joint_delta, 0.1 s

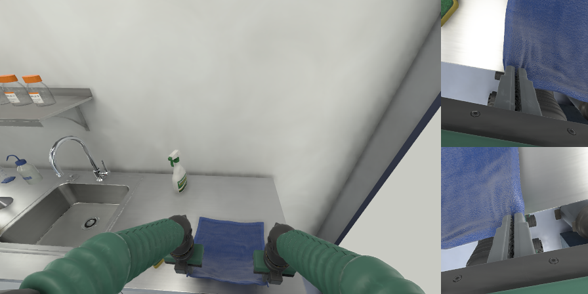R joints -16 4 -1 133 -1 39 15, 368 -123 1025, 7 0 -100, 0 -100 0, 3. L joints -9 4 2 133 -1 39 12, 369 138 1025, 7 0 -100, -1 -100 0, 3. Torso joints 681. Base. Camera 121 8 1689, 84 8 -55, 9 -100 0

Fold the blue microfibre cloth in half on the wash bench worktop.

R500464506527522571490501 L497465506526522571496501 B500500500
